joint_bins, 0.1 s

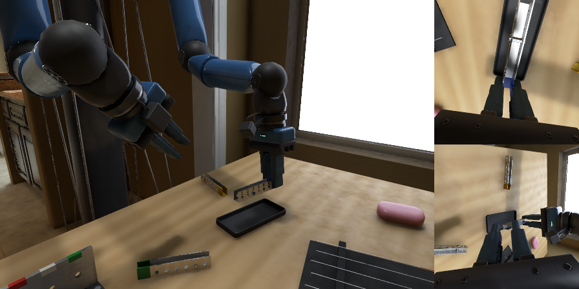R joints 10 -1 100 46 -103 -1, 426 -118 187, 0 71 -71, 0 71 71, 20. L joints -17 13 74 0 -80 94, 520 84 76, 12 -3 -99, -97 22 -12, 15. Torso joints 830. Base. Camera 785 -437 332, -61 74 -29, 77 64 0

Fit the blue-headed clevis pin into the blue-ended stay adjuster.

128 128 128 128 128 128 53 127 128 126 128 130 129 0 128 128 128 128
